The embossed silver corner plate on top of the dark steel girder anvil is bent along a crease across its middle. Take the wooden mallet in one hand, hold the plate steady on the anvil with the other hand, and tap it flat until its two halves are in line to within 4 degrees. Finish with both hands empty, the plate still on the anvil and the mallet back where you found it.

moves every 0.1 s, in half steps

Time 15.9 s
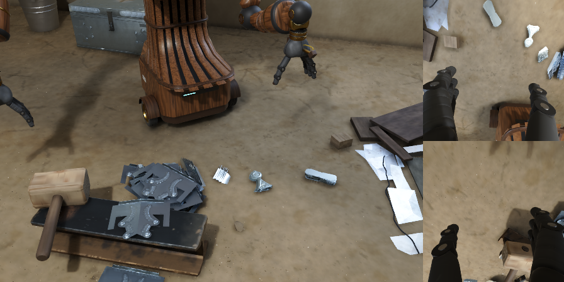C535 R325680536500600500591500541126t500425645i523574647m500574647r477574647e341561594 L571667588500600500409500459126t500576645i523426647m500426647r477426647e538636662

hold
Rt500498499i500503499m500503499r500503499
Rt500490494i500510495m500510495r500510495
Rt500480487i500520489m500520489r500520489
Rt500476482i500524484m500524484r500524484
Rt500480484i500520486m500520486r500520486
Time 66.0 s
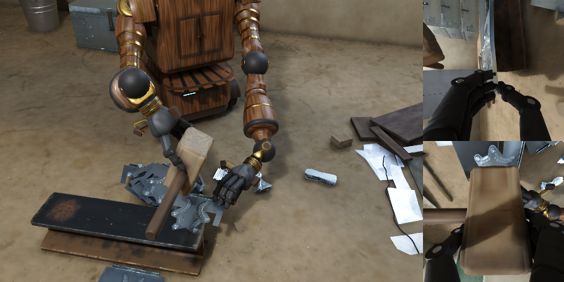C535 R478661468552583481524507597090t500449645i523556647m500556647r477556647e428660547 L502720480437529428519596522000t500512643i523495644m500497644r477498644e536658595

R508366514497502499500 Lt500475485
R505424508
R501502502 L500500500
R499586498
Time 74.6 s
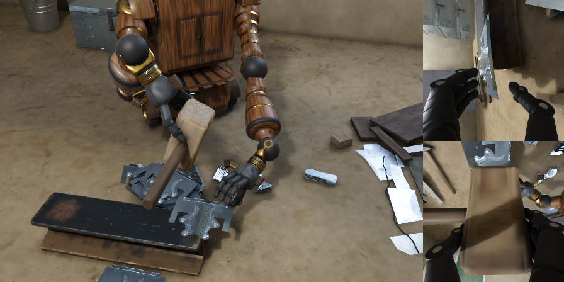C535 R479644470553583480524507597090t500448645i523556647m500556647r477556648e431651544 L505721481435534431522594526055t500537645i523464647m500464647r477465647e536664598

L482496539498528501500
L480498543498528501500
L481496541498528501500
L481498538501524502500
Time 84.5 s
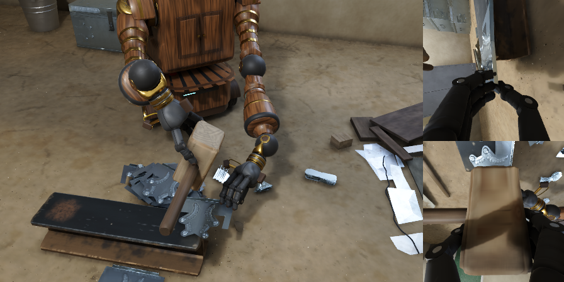C535 R485654466551584484522506597090t500448645i523556647m500556647r477556648e436652545 L508716474445538425527592527000t500512646i523496644m500497644r477498644e534662597

R501408502
R499458503
R498490501
hold
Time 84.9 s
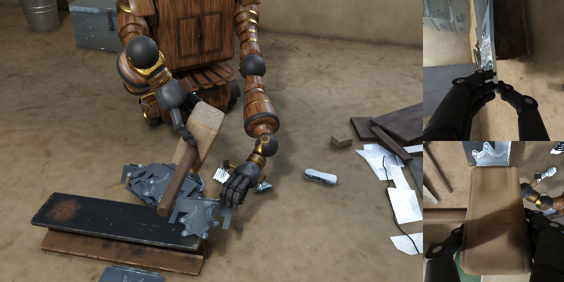C535 R486644466551584484521505598090t500448645i523556647m500556647r477556648e438645542 L508717474446538425527592527000t500512646i523496644m500497644r477498644e534662597

hold
R488494500 L500500500500500500500
R476502499 L501504502499498503500
R457514499498500501500 L501504502499498503500
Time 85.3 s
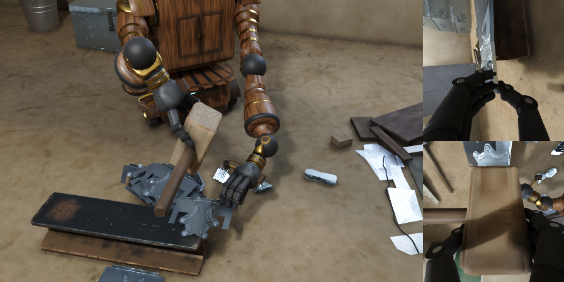C535 R483645466552584484521505598090t500448645i523556647m500556647r477556648e436646542 L508717474445537425525593527000t500512646i523496644m500497644r477498644e535661597

R438524499 L499506503499498503500e498510504
R419532499499498503500 L501504502499498503500e497512507
R406538500499496506500 L500506504500496504500e499512506
R399540504499496506500 L502504503499496503500e499506503
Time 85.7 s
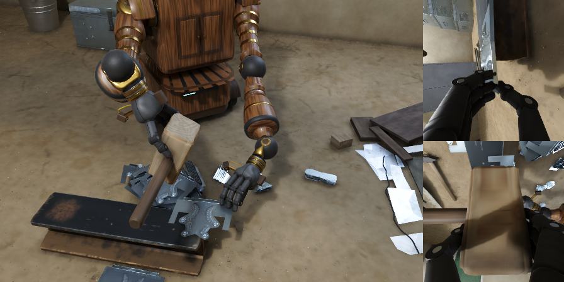C535 R467653465550585485520506598090t500448645i523556647m500556647r477556648e423652544 L508719475446535424522594528000t500512646i523496644m500497644r477498644e534663598

R399540509499496506500 L501504502499496503500e499504503
R400540513500496507500 L501504502499498503500e500502500
R400538518501494509500
R401536522502494511500
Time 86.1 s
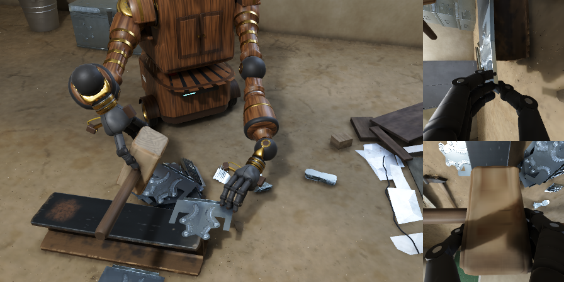C535 R445664468546588487516506599090t500448645i523556647m500556647r477556648e406658548 L508720475446534423519594528000t500512646i523496644m500497644r477498644e534664598

R400536525500494512500
R401534527500492512500 Lt500469480r500513493
R401534531500492512500
R404532534501492513500
